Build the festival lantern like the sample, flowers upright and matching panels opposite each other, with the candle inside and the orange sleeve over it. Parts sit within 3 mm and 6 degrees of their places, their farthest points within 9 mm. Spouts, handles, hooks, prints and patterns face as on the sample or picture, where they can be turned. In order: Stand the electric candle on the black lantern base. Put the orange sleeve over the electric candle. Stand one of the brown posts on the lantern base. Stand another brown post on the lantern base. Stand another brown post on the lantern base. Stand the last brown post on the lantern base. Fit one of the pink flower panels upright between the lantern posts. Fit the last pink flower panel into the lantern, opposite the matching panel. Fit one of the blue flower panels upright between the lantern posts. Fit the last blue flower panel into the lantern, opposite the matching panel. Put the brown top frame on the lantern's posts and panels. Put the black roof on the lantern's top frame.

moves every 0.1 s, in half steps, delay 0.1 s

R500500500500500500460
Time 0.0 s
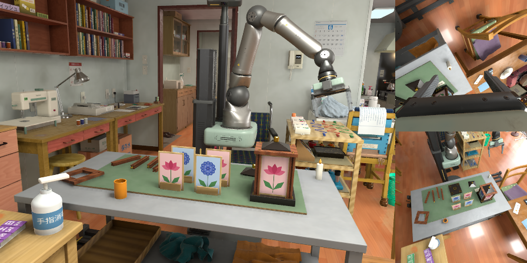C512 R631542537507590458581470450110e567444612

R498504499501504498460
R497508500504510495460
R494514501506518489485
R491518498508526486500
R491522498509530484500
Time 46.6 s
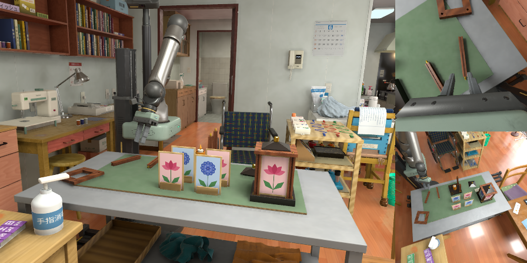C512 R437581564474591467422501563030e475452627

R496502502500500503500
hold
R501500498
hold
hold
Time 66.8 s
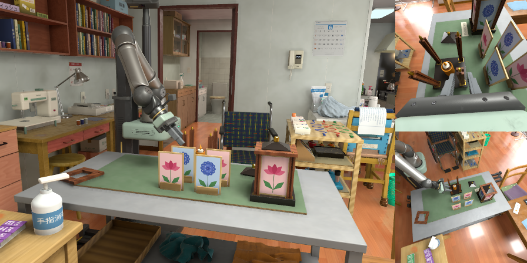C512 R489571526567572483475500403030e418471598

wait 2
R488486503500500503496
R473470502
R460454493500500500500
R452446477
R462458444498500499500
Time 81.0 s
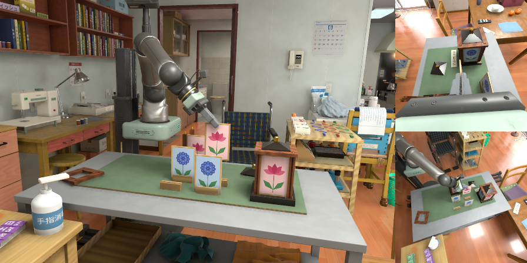C512 R517544501569570482475500403002e442472592

R486418562500500497500
R484426571
R480448583500500497500
R478472593
R474488601
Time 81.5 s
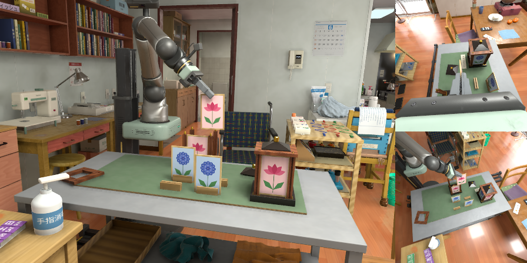C512 R512525521571568481475500403002e436454613

R476498602501498498500
R478508596500498497500
R481518586500500497500
R489528552501500498500
R495534516
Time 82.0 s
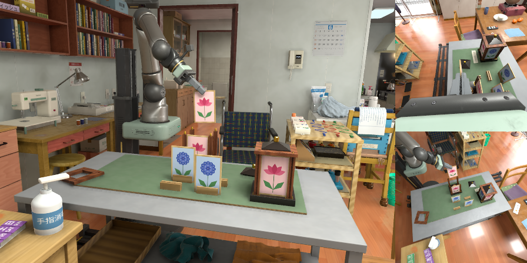C512 R506527546572566480474499403002e436445632

R499524502
hold
R500500500
hold
hold
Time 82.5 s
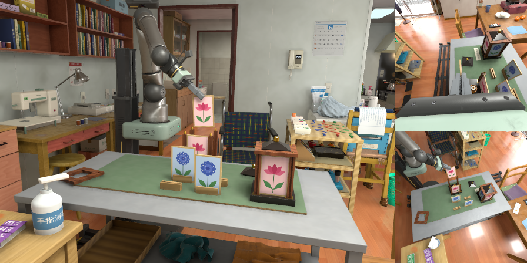C512 R506531547572567481475500403002e435445630

hold
R500504497
R498508496
R498510496
R500510500
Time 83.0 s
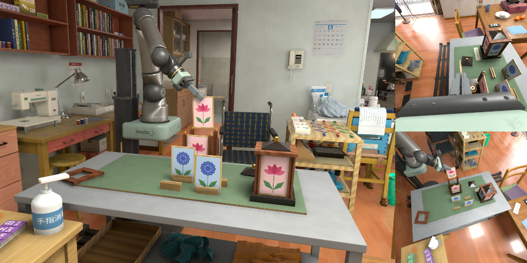C512 R506532546572567481475500403002e434446629

R500510500
R500510500
R499510502
R499514502
hold
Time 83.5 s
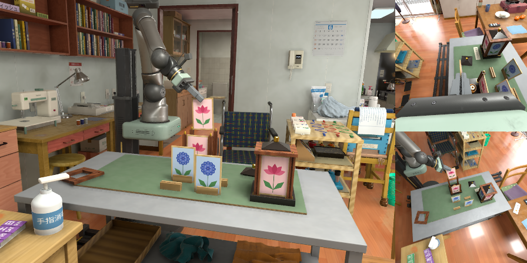C512 R505533546572566481475499403002e434446629

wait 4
R502506501
R502498501
R500490500
R500484500
R500488500
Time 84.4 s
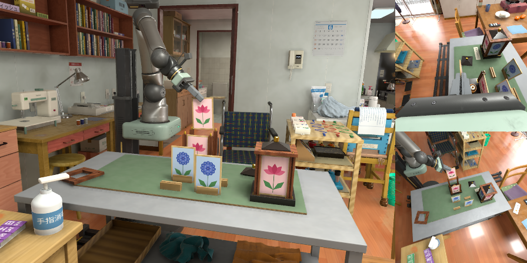C512 R505532547572567481475500403002e435446630

hold
hold
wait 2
R502504501
R503508502
R503510502
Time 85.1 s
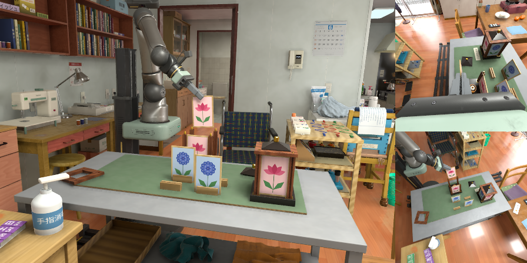C512 R506531547572567481475500403002e435446630

R502510501
R500510500
R500510500
R500510500
R500508500
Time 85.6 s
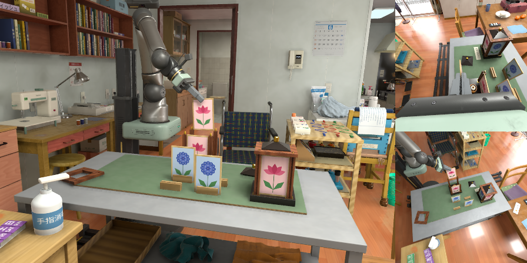C512 R506534547572567481475500403002e434446628

R500506500
hold
hold
hold
hold
R500512500
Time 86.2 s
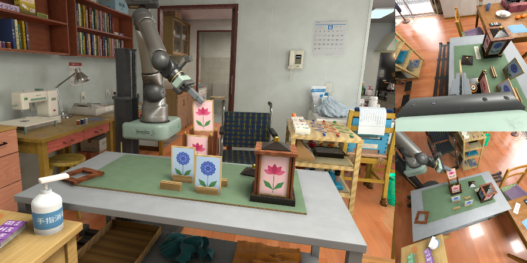C512 R506535547572567481475500403002e434447628

R501524498500500503500
R504536498
R506544499501498506500
R504548498501498506500
R504550498501500506500
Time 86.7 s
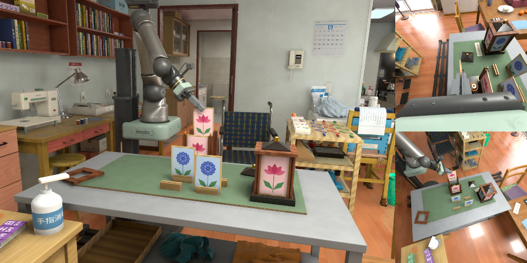C512 R507545546570569483476500403002e433450621

R503552500502500504500
R503552500
R500550500
R500548500499500502500
R500540500
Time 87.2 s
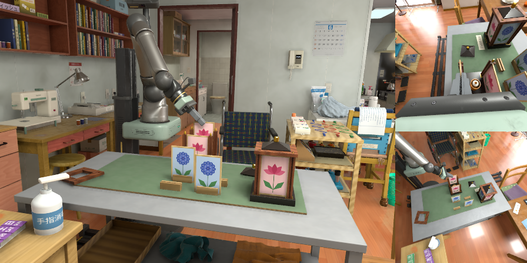C512 R508559546569571483476500403002e430456611

R500532500
R500522500
R500516500
hold
hold
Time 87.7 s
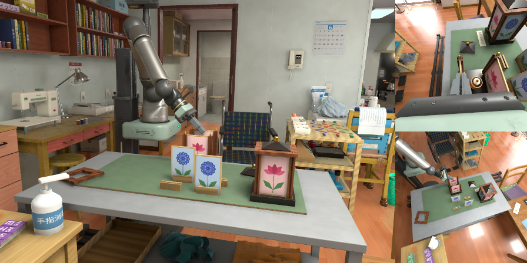C512 R508565546569571483476500403002e428459607

R498500499
hold
R500502500
hold
R500500500500500500519
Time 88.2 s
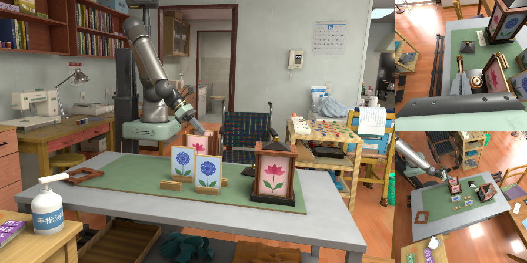C512 R508565546569571483476500403002e428459607

hold
hold
hold
hold
hold
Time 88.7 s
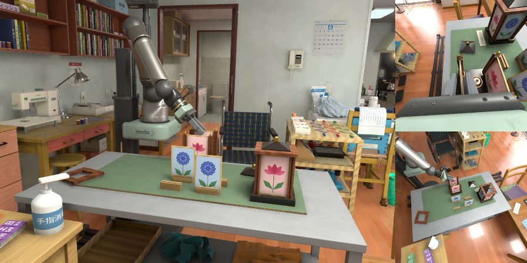C512 R508565546569571483476500403021e428459607

R496484502500500500504
R491466498
R481450486
R471444466
R460452443
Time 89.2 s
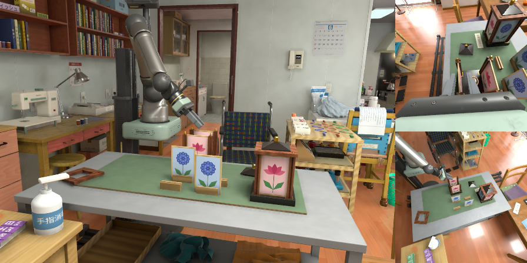C512 R503555543568571483476500403025e430455613

R456466425
R455480416
R455490416
R451504416
R452514417
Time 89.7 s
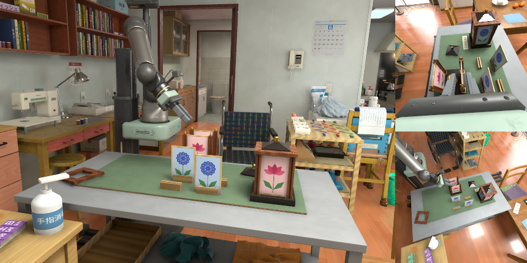C512 R491550521568571483476500403025e428461604

R457520420
R460524427
R468522446
R481516466
R490508483
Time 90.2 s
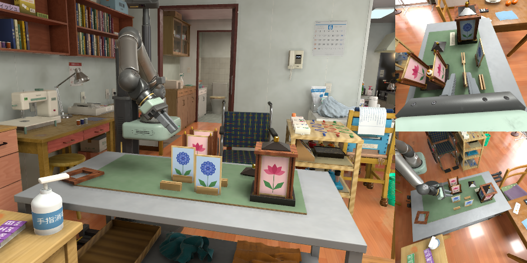C512 R481556503569571483476500403025e426473593

hold
R500498500
hold
hold
hold
R510510497
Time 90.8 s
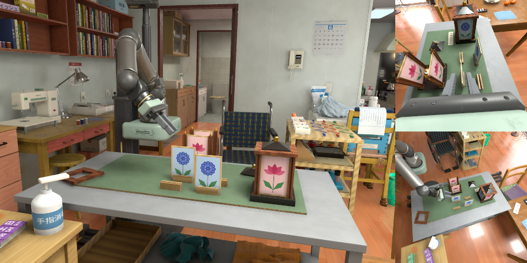C512 R481556503569571483476500403025e426473592

R521522496
R530534493
R532540491
R526540492
R515536496
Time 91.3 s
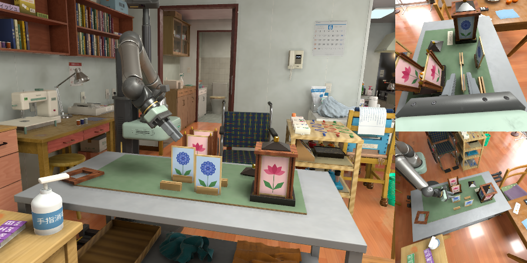C512 R487564501569571483476500403025e429479587

R508530499
R506526499
R504514498
hold
hold
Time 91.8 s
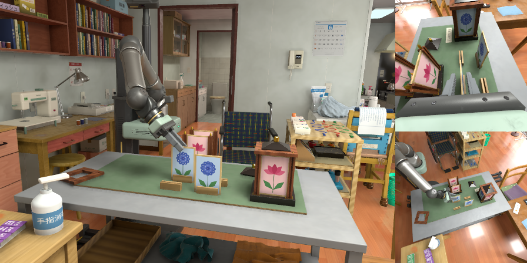C512 R489570501569571483476500403025e429482585

R499500502
hold
R500500500
hold
hold
R500500500500500500475
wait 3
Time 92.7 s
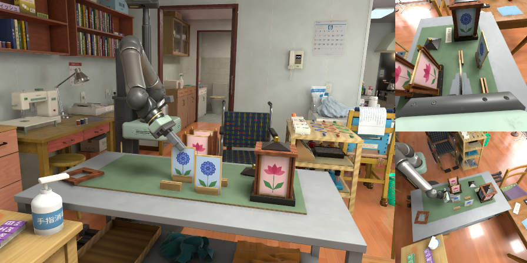C512 R489570501568571483476500403002e429482585

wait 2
R500480500
R500458500500502500500
R502432504502506501500
R507416508502510504500
R515408514502520507500
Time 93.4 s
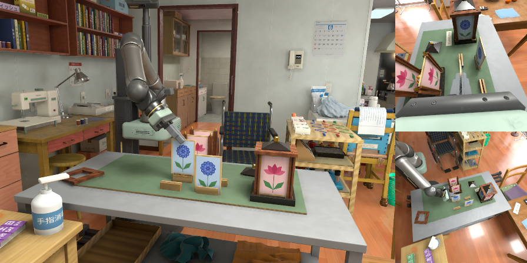C512 R489559501567571481473500404002e431473591

R520412520506532509500
R520414523506536509500
R520418523506536509500
R520426523506536509500
R522430524504536508500
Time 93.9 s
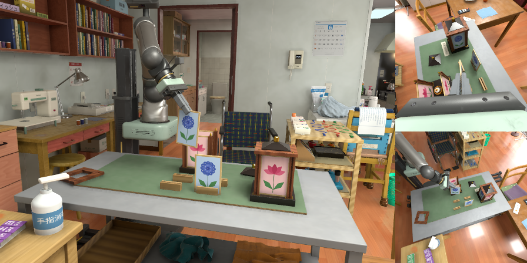C512 R495533507551578464442501419002e444455610

R522436527504536508500
R522444527504536508500
R524458528504538505500
R526470529500538503500
R527484530499538502500
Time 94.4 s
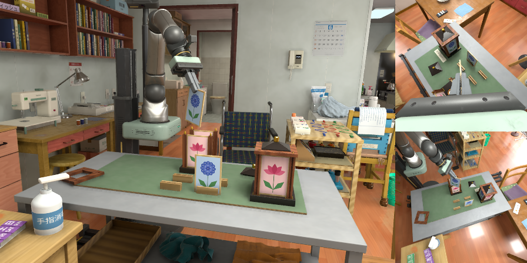C512 R502520515532581451417499444002e456448627

R529496532498538499500
R527502530497538498500
R524506528494538498500
R522508527491538498500
R522508527490536500500
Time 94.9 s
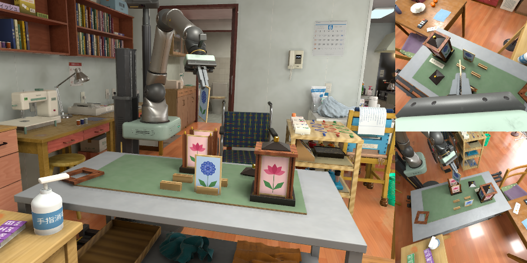C512 R508520523515579441404498473002e465446637

R521508526490536500500
R519510524488536499500
R519510524487536498500
R519512524487536498500
R518518523486534499500e553518520
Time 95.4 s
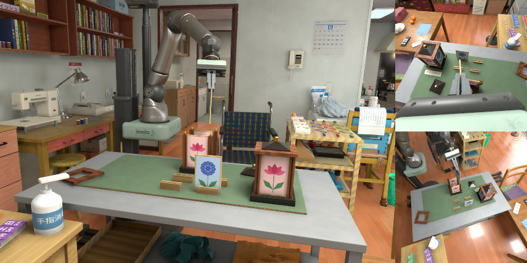C512 R514523530492571430401499510002e478448645

R514526521487532500500
R509534512493520500500
R504536505
R499524502
hold
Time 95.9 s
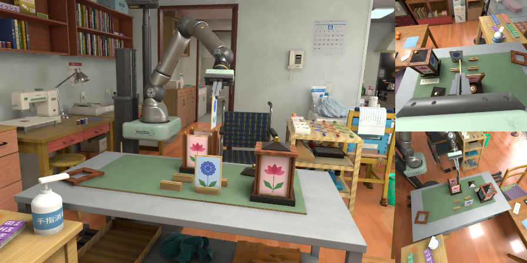C512 R516530533481566428403500525002e487452647

hold
hold
hold
R501504498
R502510497
R501512498
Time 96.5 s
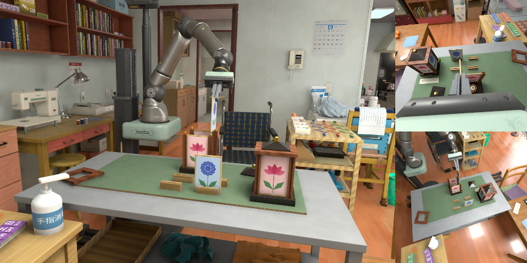C512 R517531533481567428403500525002e488452646

R500510500
R499508502
R499508502
R500510500
R502510501
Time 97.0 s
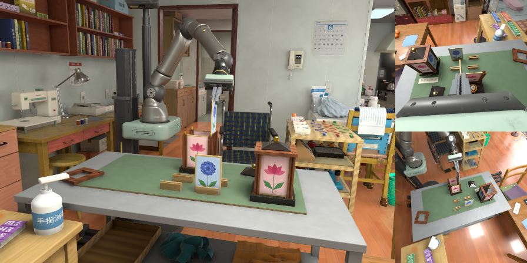C512 R516534533481567428403500525002e489453646

R500506500
R500502500
hold
hold
hold
R498512499
